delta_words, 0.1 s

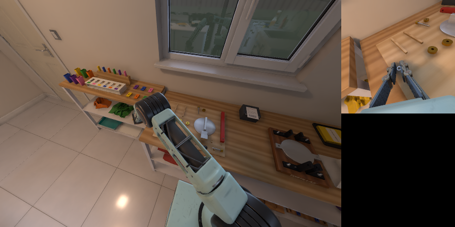R -46 700 605, 53 59 61, 75 0 -66, 14. Base. Camera 730, 0 75 66, 100 0 0

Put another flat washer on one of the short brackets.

R near 1 tipaway 0 close 3 B500500500
